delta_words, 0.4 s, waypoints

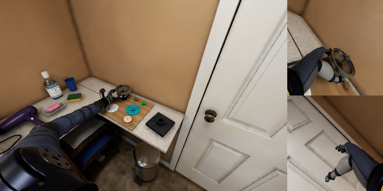R 588 123 89, 35 -2 94, 92 -18 -35, 96, tips 15 -12 123, 21 106 124, 4 106 125, -13 107 122, -28 104 102. L -156 533 721, 86 22 45, 46 0 -89, 78, tips 15 0 124, 24 -93 126, 6 -93 125, -10 -40 66, -22 -39 60. Base. Head 33 38. Camera 597, 0 61 79, 100 0 0

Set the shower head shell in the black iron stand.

L right 1 down 1 tipaway 0 close 10t500492500i500507500m500508500r500500501l500500500 B500500500
